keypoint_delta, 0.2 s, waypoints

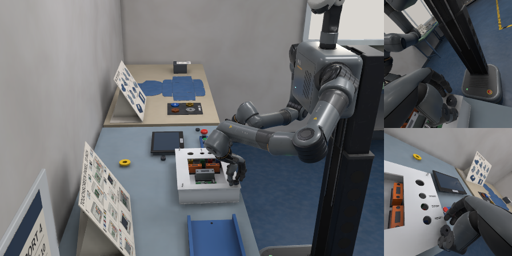R 154 832 1669, -1 100 0, -75 -1 66, 37, tips 17 20 124, 26 73 124, 6 73 124, -13 40 66. L 176 832 1362, 1 100 -1, -68 0 -74, 36, tips 17 -20 123, 26 -73 124, 6 -73 124, -13 -41 66. Base. Camera 928, 0 41 91, 100 -1 0

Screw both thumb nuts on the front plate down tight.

R501499501507499526491499473t499500500i500500500m500500500r500500501 L500499498527500494476500511t500500500i500500500m500501500r500500500 B500500500
